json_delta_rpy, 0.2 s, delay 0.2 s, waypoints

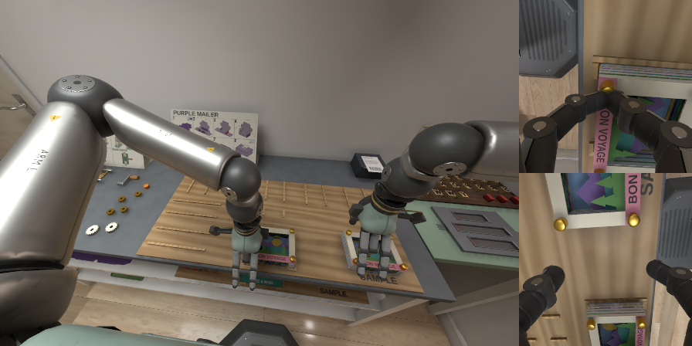R 396 -235 150, 3 -1 -100, -100 0 -3, 69, tips 0 -45 145, 23 102 129, 0 42 146, -23 101 131. L 346 64 80, 0 0 -100, 100 -1 0, 0, tips 0 9 144, 23 -89 140, 0 -5 144, -23 -88 141. Base. Camera 132 9 604, 73 8 -68, 11 -99 0

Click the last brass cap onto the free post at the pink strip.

{"right": {"position": {"x": 2.0, "y": 0.2, "z": 0.0}, "rotation": {"roll": 0.3, "pitch": 0.7, "yaw": 0.0}, "thumb": {"thumb_x": 0.0, "thumb_y": -0.5, "thumb_z": 0.0}, "index": {"index_x": 0.0, "index_y": 0.7, "index_z": 0.2}, "middle": {"middle_x": 0.0, "middle_y": 0.4, "middle_z": 0.0}, "ring": {"ring_x": 0.0, "ring_y": 1.8, "ring_z": -1.2}}, "left": {"position": {"x": 0.0, "y": 0.0, "z": 5.0}, "rotation": {"roll": -0.4, "pitch": 0.4, "yaw": -0.4}, "grip": 0.02, "thumb": {"thumb_x": 0.0, "thumb_y": 11.0, "thumb_z": 1.0}, "index": {"index_x": 0.0, "index_y": -3.4, "index_z": -2.8}, "middle": {"middle_x": 0.0, "middle_y": -9.0, "middle_z": 2.0}, "ring": {"ring_x": 0.0, "ring_y": -6.3, "ring_z": -4.2}}, "base": {"forward": -0.4, "left": 0.0, "turn_left": 0.0}}
